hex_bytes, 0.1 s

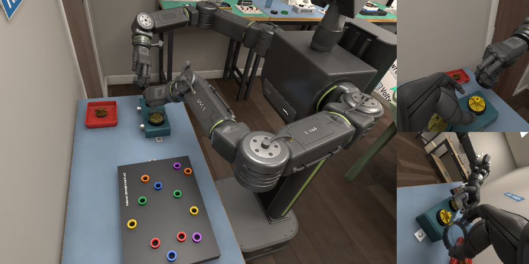R -153 479 740, -20 92 -34, 38 -25 -89, 52, tips 12 7 105, 20 71 105, 5 71 105, -9 37 47, -18 35 43. L -93 488 660, -11 77 62, 99 1 17, 29, tips 13 -10 105, 13 -66 105, 5 -37 60, -8 -34 53, -18 -34 47. Base. Camera 582, 7 69 72, 99 -11 0

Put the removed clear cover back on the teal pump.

82386D8148668A57948BB8008008008008008008008008008008008008008008007558527428787EA7585BC80984C7F48097B6804800800800800800800800800800800800800
